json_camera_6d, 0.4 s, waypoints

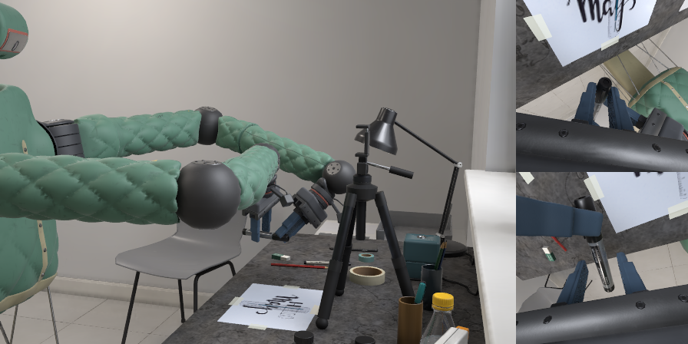R 7 155 1658, -2 87 48, -51 41 -75, 42. L 64 160 1631, -70 70 -11, -41 -53 -74, 18. Camera 554, 1 -99 -15
{"right": {"position": [0.007, 0.155, 1.658], "rotation": [0.858, 0.262, -0.443, -0.514, 0.408, -0.755], "gripper": 0.042}, "left": {"position": [0.064, 0.160, 1.631], "rotation": [0.582, 0.475, -0.661, -0.411, -0.530, -0.742], "gripper": 0.018}}

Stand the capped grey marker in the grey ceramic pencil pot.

{"right": {"position": [0.006, 0.135, 1.647], "rotation": [0.859, 0.262, -0.440, -0.511, 0.409, -0.756], "gripper": 0.042}, "left": {"position": [0.077, 0.160, 1.628], "rotation": [0.595, 0.435, -0.676, -0.435, -0.533, -0.726], "gripper": 0.001}}
